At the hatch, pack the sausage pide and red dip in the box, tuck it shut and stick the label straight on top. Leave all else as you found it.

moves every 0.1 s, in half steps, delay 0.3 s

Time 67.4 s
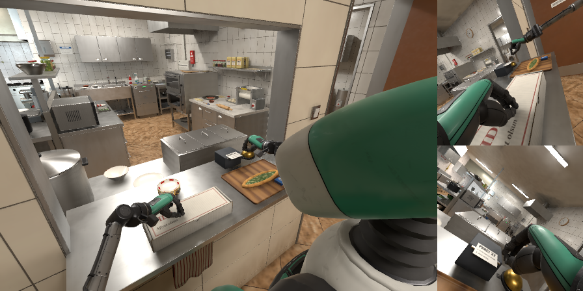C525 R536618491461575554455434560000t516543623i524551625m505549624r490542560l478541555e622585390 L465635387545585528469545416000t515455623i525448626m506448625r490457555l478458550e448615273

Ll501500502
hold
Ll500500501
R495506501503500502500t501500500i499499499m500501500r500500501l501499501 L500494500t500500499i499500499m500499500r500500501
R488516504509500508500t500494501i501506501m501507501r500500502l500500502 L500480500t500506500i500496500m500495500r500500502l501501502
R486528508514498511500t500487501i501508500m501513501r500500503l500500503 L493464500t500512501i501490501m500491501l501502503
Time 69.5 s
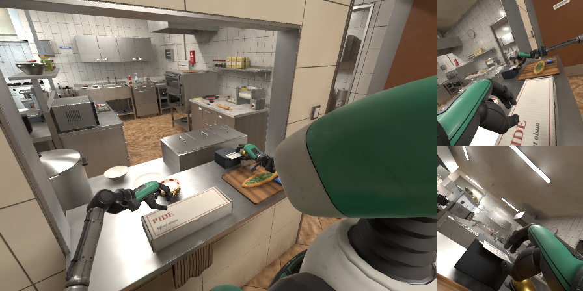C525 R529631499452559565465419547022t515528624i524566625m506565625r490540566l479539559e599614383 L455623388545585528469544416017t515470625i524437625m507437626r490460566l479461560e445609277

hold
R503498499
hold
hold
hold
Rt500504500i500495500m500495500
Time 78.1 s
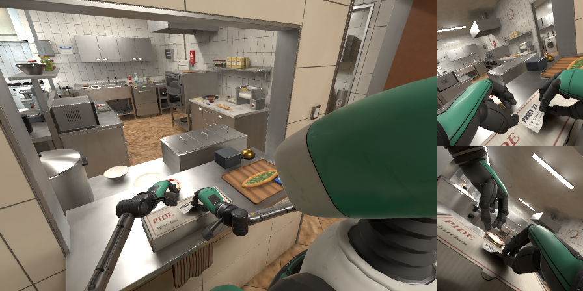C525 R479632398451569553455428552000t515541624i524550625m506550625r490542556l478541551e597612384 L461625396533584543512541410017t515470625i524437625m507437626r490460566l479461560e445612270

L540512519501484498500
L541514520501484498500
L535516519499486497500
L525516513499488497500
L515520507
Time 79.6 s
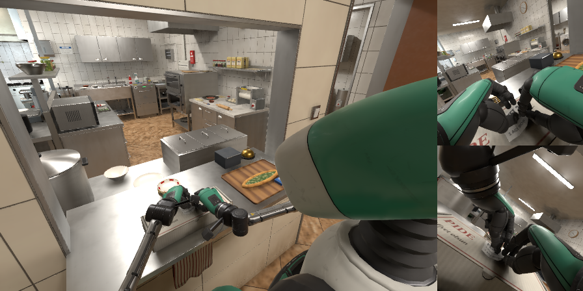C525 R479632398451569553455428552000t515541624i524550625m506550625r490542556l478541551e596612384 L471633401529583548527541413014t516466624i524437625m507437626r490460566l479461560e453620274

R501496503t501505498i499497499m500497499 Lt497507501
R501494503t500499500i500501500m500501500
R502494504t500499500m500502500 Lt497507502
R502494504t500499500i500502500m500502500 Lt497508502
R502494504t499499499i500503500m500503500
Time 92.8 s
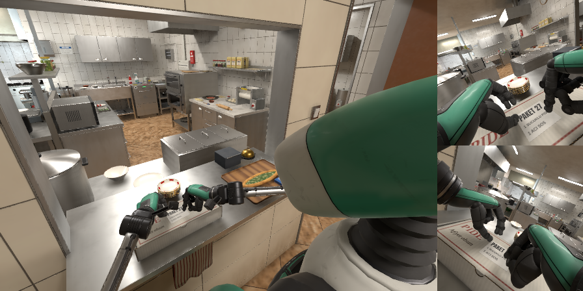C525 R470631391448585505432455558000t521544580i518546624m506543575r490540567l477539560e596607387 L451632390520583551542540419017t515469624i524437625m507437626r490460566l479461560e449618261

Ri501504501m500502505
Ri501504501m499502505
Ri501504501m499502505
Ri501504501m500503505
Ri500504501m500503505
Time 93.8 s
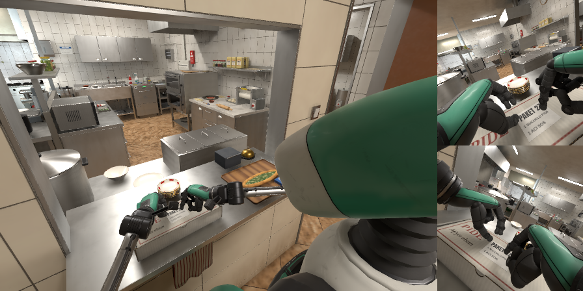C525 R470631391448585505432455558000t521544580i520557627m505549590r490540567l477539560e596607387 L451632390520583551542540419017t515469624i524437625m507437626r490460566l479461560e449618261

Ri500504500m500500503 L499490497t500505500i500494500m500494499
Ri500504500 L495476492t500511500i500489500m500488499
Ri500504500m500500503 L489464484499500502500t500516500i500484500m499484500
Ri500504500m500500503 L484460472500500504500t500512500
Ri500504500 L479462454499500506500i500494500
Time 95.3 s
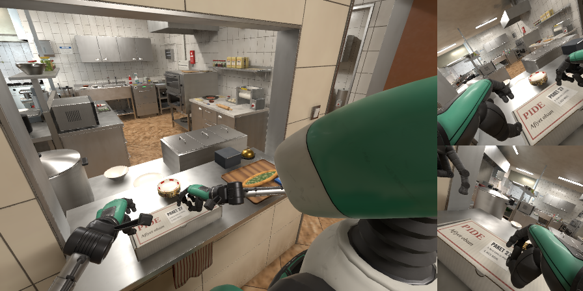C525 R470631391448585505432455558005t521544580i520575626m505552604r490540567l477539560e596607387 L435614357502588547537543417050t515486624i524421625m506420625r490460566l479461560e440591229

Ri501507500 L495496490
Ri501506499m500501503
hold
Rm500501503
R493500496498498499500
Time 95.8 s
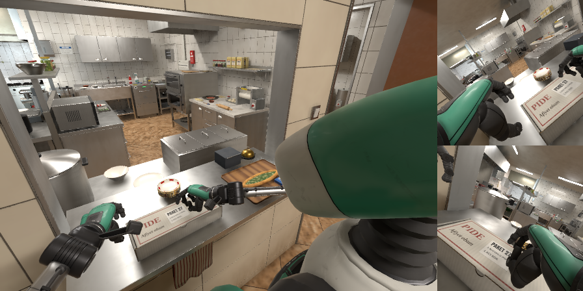C525 R470631391448585505432455558010t521544580i521585626m505554609r490540567l477539560e596607387 L433612351499589545536542417050t515486624i524421625m506420625r490460566l479461560e441579223

R480500490496498500500m499501502
R469500486494496499500m499501503
R464500483494496499500
R462502482493496500500m500501502
R462502482491496499500m500502503
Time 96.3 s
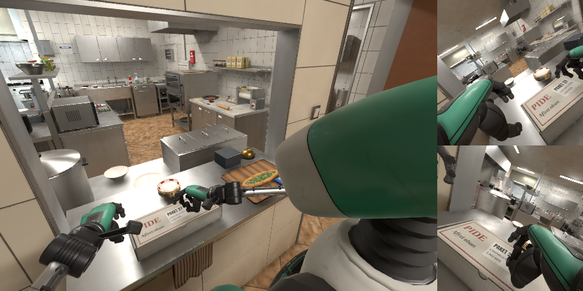C525 R466631389448586501431457558012t521544580i521587625m504555613r490540567l477539560e593607387 L433612351499589545536542417050t515486624i524421625m506420625r490460566l479461560e441579223

R465502484492496498500e465494500
R472500485494496499500e469492500
R483500490m500502502
R491498495m500502502
Rm500502502
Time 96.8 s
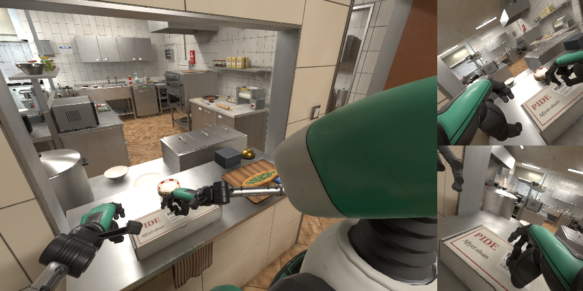C525 R457632384450586494428462558013t521544580i521587625m504557617r490540566l477538560e584606387 L433612351499589545536542417050t515486624i524421625m506420625r490460566l479461560e441579223

Rm500501502
Rm500501502
R503502499503502502500m500501502
R508504495509504505500m500502502
R510506492515504507500m500502502
R510508492516504508500m500502502
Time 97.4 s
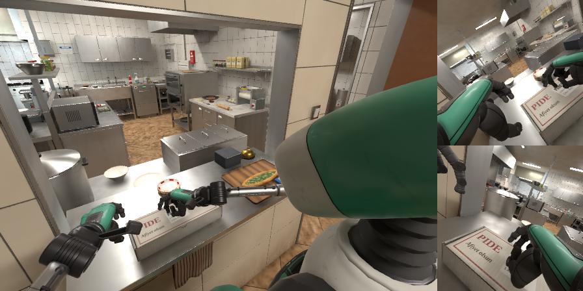C525 R456632384449586493428462558014t521544580i521587625m504560620r490540566l477538560e583607386 L433612351499589545536542417050t515486624i524421625m506420625r490460566l479461560e441579223

R510508492516504508500m500502502
R508510495512504507500m500502502
R504512498507502504500m500502502
R501512498
R501512498
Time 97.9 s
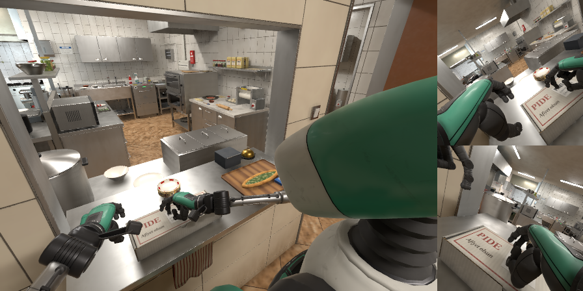C525 R458634382444583506433451555016t521544580i521587625m504563624r490540566l477538560e586613383 L433612351499589545536542417050t515486624i524421625m506420625r490460566l479461560e441579223

R500512500
R500512500
R500516500
R500500500m500499501
R497498501
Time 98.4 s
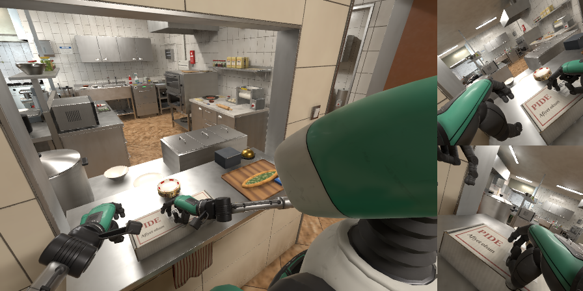C525 R458636382443582508434448555017t521544580i521587625m504565625r490540566l477538560e586614382 L433612351499589545536542417050t515486624i524421625m506420625r490460566l479461560e441579223

Rm500498500
R499500502500500500500
hold
hold
R500490500
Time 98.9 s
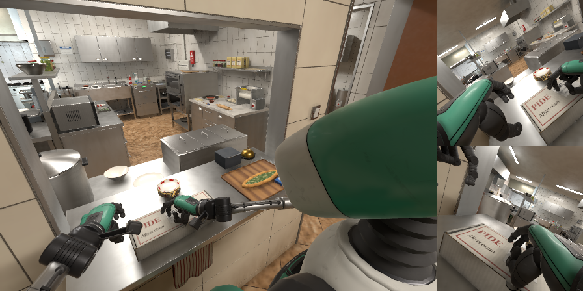C525 R458636382443582508434449555017t521544580i521587625m504564625r490540566l477538560e586614382 L432612351499589545536542417050t515486624i524421625m506420625r490460566l479461560e441579223

R502478501
R513478506
R525488508
R530500509
R526506507
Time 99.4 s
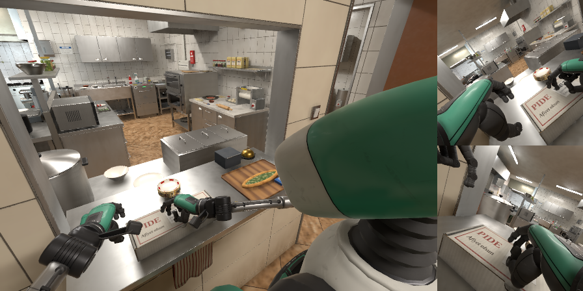C525 R458633383443582508434449555017t521544580i521587625m504565625r490540566l477538560e587613383 L433612351499589545536542417050t515486624i524421625m506420625r490460566l479461560e441579223

R516512505
R506516501
R500518500
R500516500
R500510500
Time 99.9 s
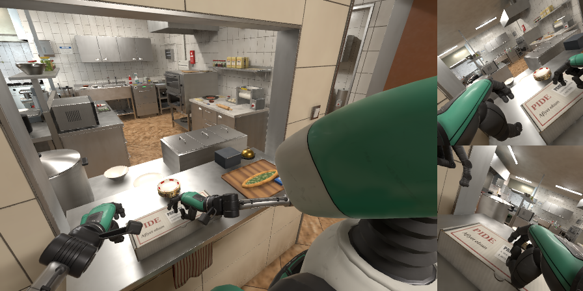C525 R464635384443582508434448555017t521544580i521587625m504565625r490540566l477538560e592614383 L433612351499589545536542417050t515486624i524421625m506420625r490460566l479461560e441579223

hold
hold
hold
R497490501
R501476503e499482513
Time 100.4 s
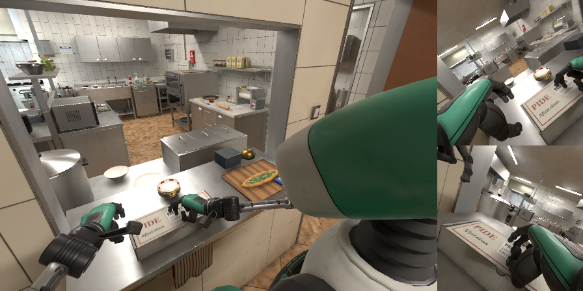C525 R464636384443581509434448554017t521544580i521587625m504566625r490540566l477538560e593614382 L433612350499589545536542417050t515486624i524421625m506420625r490460566l479461560e441579223

R517474515
R536484529
R552494538
R559498542
R555502540
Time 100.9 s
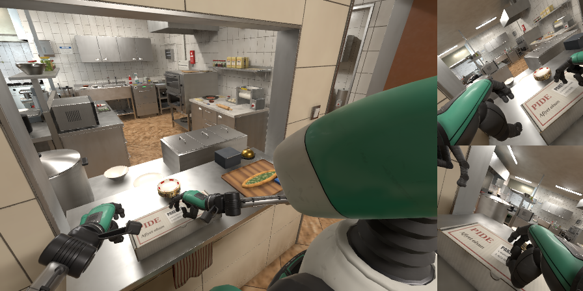C525 R467632387443582508434448555017t521544580i521587625m504565625r490540566l477538560e596611385 L432612351500589545536542417050t515486624i524421625m506420625r490460566l479461560e441579223

R544504536
R526512523
R513522510
R503528502e504502498
R502524501e501502498
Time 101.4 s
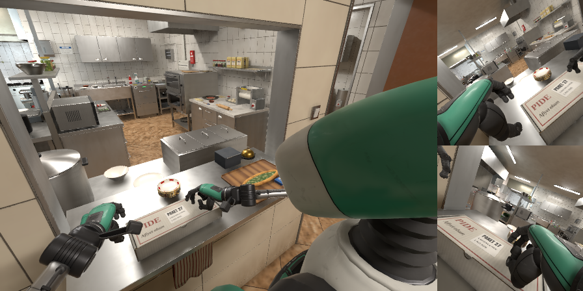C525 R479633397443582508434448554017t521544580i521587625m504565625r490540566l477538560e609607386 L433612351499589545536542417050t515486624i524421625m506420625r490460566l479461560e441579223

R510516506e508500498
R521514512
R527512521
R529512525
R530512523
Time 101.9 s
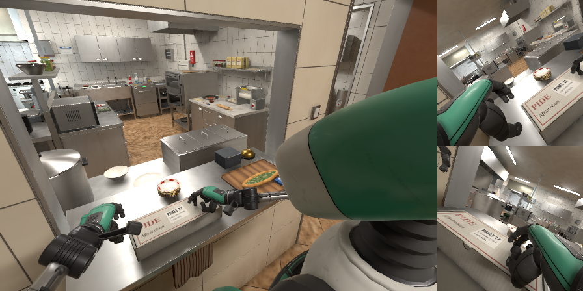C525 R482636397442581509434447554019t521544580i521587625m505569626r490540566l477538560e611607385 L433612350499589545536542417050t515486624i524421625m506420625r490460566l479461560e441579223

R530512523
R530510520498502496500
R526508518m499496499
R518492513
R511474509
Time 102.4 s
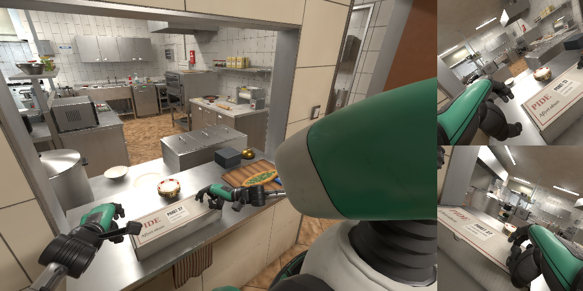C525 R488637402442581509434447554020t521544580i521587625m505571627r490540566l477538560e618604385 L433612350499589545536542417050t515486624i524421625m506420625r490460566l479461560e441579223

R510456506499502497500
R519450507500504496500
R539446512500508493500
R561446518502512489500
R574446524504516486500
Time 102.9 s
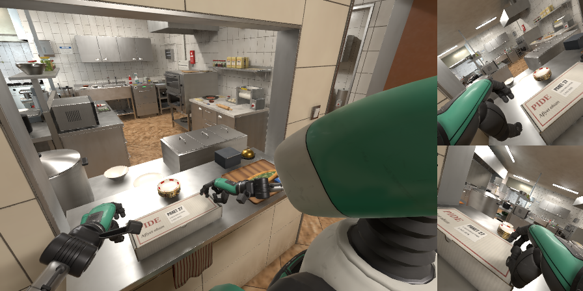C525 R493630405444583509434449555018t521544580i521587625m504566626r490540566l477538560e621598386 L433612351499589545536542417050t515486624i524421625m506420625r490460566l479461560e441579223

R576448525502516485500
R570450524501514487500
R562456521503512488500
R546466516502510489500
R533476511502508492500
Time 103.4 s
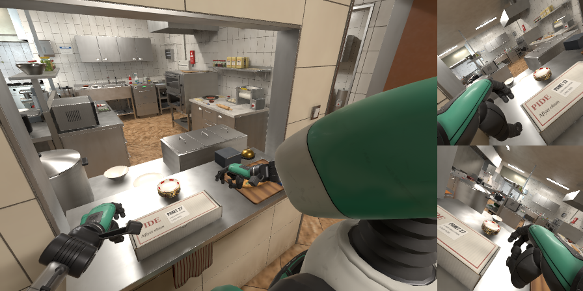C525 R511616410455588517436455563018t521544580i521587625m504566626r490540566l477538560e634585383 L433612351499589545536542417050t515486624i524421625m506420625r490460566l479461560e441579223

R517488506500504496500
hold
hold
hold
hold
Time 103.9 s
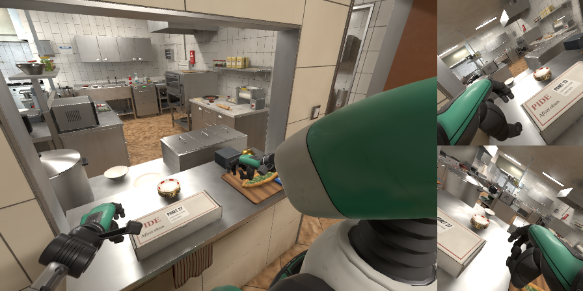C525 R519611413461590521437458566018t521544580i521587625m504566626r490540566l477538560e639581381 L433612351499589545536542417050t515486624i524421625m506420625r490460566l479461560e441579223

Rt500500508i500503501m500503501
R500498500t498492529i500508501m500513502r500498511l501498505
Rt496468543i500515500m500524502r499508537l501501526
Rt495449534i500514498m500528500r496544554l497524546
Rt496453515i500510498m500526498r498562543l494556540
Rt498475502m500518498r499553518l495559518
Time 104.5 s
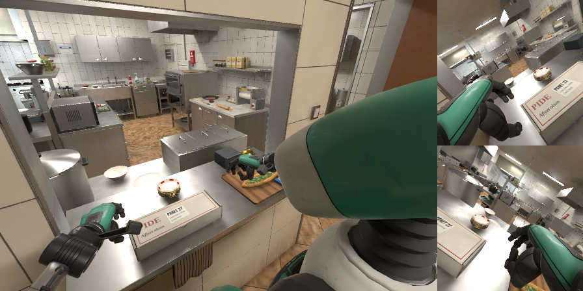C525 R518611413461590521437458566035t519537608i522596626m504579628r490538581l478536568e638581381 L433612351499589545536542417050t515486624i524421625m506420625r490460566l479461560e441579223

Rt499488498m500510498r501524501l497538499
Rr500513498l500516495
Rl499507497 L497502501
Rl499506497 L488516509498492492500
Rt500499500 L477532519494486482500
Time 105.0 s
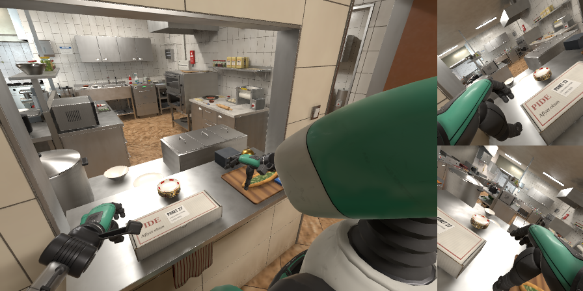C525 R518611413461590521437458566096t515490623i522606624m504606625r487601623l473598605e638581381 L433612351499589545536542417050t515486624i524421625m506420625r490460566l479461560e441579223

L468546525493480477500
L462554528489478475500
L461558530490476473500
L464560532490476473500
L477562526494482480500
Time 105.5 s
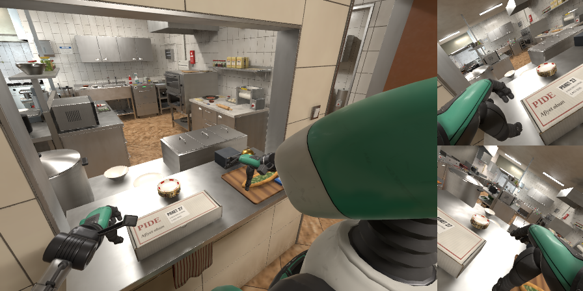C525 R518611413461590521437458566096t515488623i522606624m504607625r487606622l472604602e638581381 L427621355508591541552531421050t515486624i524421625m506420625r490460566l479461560e441594231

L490564520496488488500
L501562514
L510558511498496499500
L516544512
L520528514
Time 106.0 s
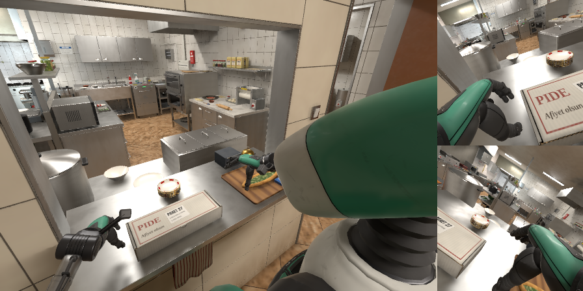C525 R518611413461590521437458566096t515488623i522606624m504607625r487606622l472604602e638581381 L422637362517591537566518427050t515486624i524421625m506420625r490460566l479461560e443606241

L523512516
L526504518
L528500519
L528500519
L526500518
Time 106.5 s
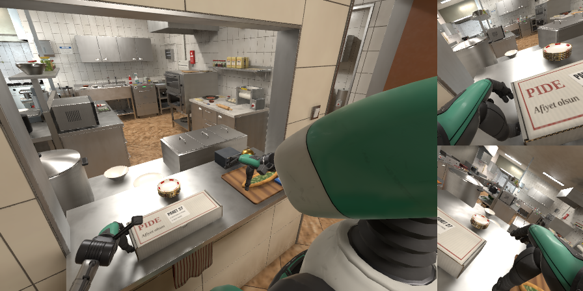C525 R518611413461590521437458566096t515488623i522606624m504607625r487606622l472604602e638581381 L427644365516591537567517428050t515486624i524421625m506420625r490460566l479461560e445611245

L528498519
L525498520
L523498516
L503492502
L485482486
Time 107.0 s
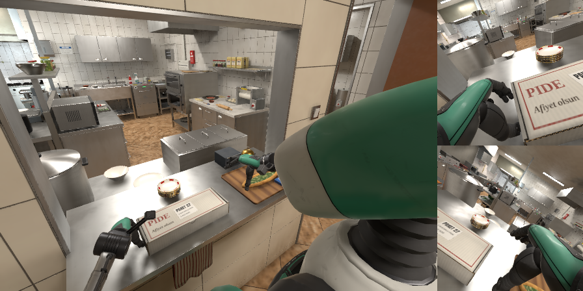C525 R518611413461590521437458566096t515488623i522606624m504607625r487606622l472604602e638581381 L435644371516591537567517428050t515486624i524421625m506420625r490460566l479461560e447615250

L478470475502504504500
L485460470505508508500
L497442466505514515500
L509428461506518520500e482444449
L517422461509520524500e482436445
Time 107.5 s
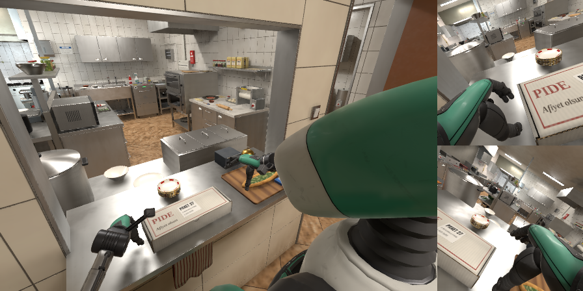C525 R518611413461590521437458566096t515488623i522606624m504607625r487606622l472604602e638581381 L432638367515591538565520426050t515486624i524421625m506420625r490460566l479461560e445612246

L519422460509520524500
L517430464507520523500
L514438469505518519500
L512454477503514514500
L508468484504510509500
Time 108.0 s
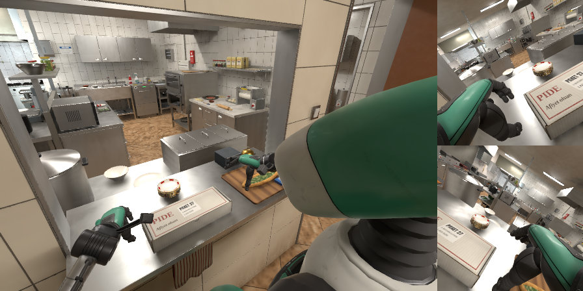C525 R519611413461590520437458566096t515488623i522606624m504607625r487606622l472604602e638581381 L435619357503590543546537419050t515486624i524421625m506420625r490460566l479461560e441596232

L505482491
hold
hold
L497500501
hold
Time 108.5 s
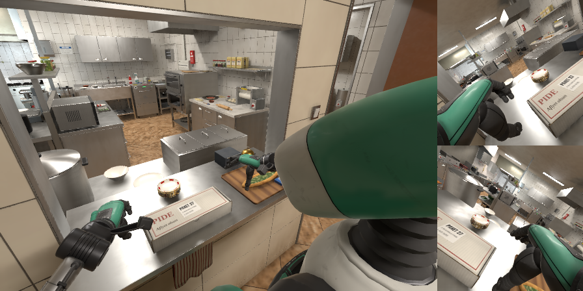C525 R518611413461590521437458566096t515488623i522606624m504607625r487606622l472604602e638581381 L437612353499589545537542417050t515486624i524421625m506420625r490460566l479461560e441586227

hold
hold
hold
hold
hold
